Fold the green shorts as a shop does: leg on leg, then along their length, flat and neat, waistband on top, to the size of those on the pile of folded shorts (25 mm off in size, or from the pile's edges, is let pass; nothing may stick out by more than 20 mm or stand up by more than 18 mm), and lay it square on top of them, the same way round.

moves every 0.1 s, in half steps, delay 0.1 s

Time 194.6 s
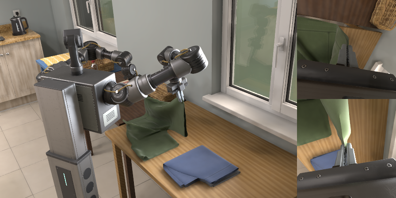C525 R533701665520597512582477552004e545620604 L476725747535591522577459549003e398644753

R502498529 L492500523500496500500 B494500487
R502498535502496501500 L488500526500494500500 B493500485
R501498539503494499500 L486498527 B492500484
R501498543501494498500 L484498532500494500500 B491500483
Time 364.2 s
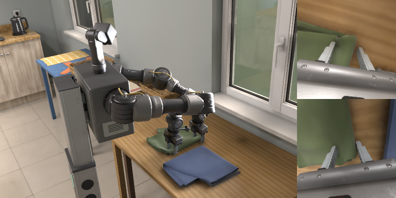C525 R514767638490598514554517418043e552667584 L557767663504597523554517418051e507668672

L494500511
R497502503
L499502502500500500497
hold
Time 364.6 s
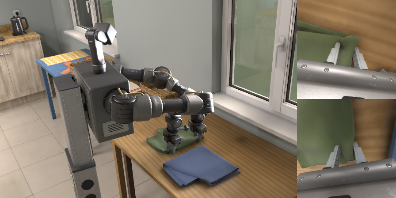C525 R514767639490598515554518418034e551668585 L555766665504597523554518418032e507668674

L499502502
hold
hold
R497500503500500500490 L498500506500500500490
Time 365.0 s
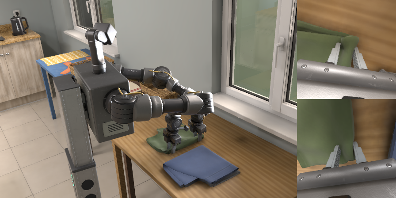C525 R514767639490598515554518418034e551668585 L555767665504597523554517418032e507668674

R495500509500500500490 L495500509500500500490
R491500512498500499490 L493500512500500500490
R491500512498500499490 L493502512500500500490
R493500508500500500490 L495502509500500500490
